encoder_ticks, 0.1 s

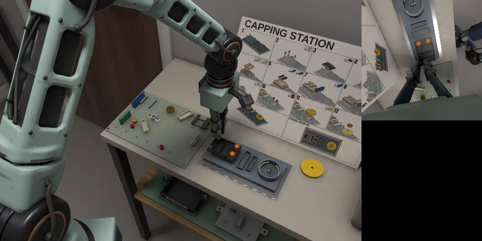R joints 30 37 -18 103 17 42 67, 387 -343 72, 1 0 -100, -82 57 -1, 12. Torso joints 334. Base. Camera -205 -255 775, 67 1 -74, -5 -100 -6
2389,2472,1840,3224,2240,2522,2816,12,334,0,0,2048

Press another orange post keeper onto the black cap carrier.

2386,2475,1839,3225,2239,2517,2819,8,334,0,0,2048
